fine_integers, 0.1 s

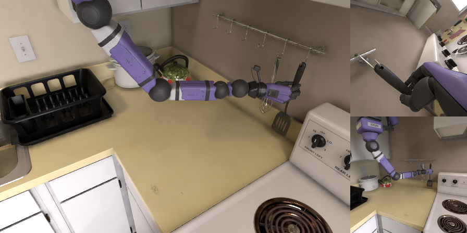R 749 -155 326, 94 34 -8, 34 -94 2, 18, tips 16 28 123, 21 62 123, 4 61 123, -12 59 119, -28 58 108. Base. Camera 66 -903 850, 18 77 -61, 97 -23 -1
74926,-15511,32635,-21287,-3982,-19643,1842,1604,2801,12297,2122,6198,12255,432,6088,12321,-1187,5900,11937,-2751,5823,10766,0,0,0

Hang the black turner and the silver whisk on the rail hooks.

74923,-15525,32621,-21297,-3972,-19630,2249,1602,2549,12243,2180,6455,12256,432,6394,12322,-1186,6208,11940,-2751,6228,10766,-1,0,0
